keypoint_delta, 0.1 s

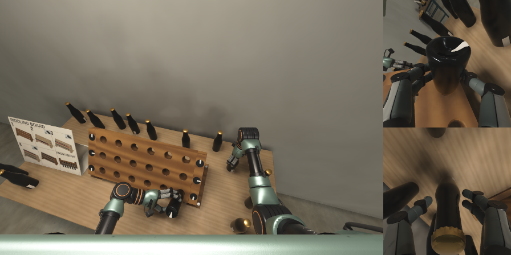R 243 741 359, 0 100 0, -70 0 -71, 57, tips 0 -37 145, 12 37 147, -12 37 147. L -74 720 135, 87 49 -5, -44 73 -52, 46, tips 0 32 145, 12 -31 147, -12 -33 147. Base. Head 0 52. Camera 862, 0 78 62, 100 0 0

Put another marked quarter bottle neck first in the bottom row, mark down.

R500506499486501485514501514t500512500i500488500m500488500 L502505506505490508493512493t500467487i500528491m500529491 B500500500 E499500
